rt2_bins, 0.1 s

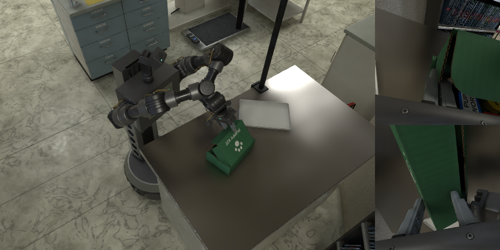R 603 40 171, 35 22 -91, -93 -1 -36, 46. L 618 121 99, 96 2 -29, 2 -100 1, 2. Base. Camera 1059 -792 1423, -40 45 -80, 75 66 -1

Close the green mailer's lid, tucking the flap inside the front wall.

0 133 128 124 128 128 128 187 128 128 128 128 128 128 255 128 128 128
